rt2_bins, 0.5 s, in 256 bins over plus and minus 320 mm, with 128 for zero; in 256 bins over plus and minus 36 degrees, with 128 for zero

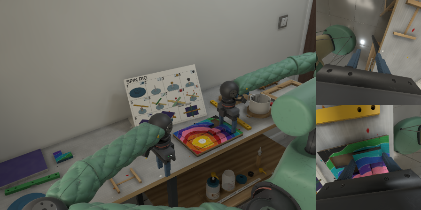R 549 -293 42, -1 0 -100, -98 20 1, 78. L 499 197 113, 0 0 -100, 98 -21 0, 45. Base. Camera -146 741 889, 66 -56 -50, -67 -74 -7

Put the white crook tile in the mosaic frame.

0 127 128 124 128 127 128 97 128 128 128 128 128 128 153 128 128 128
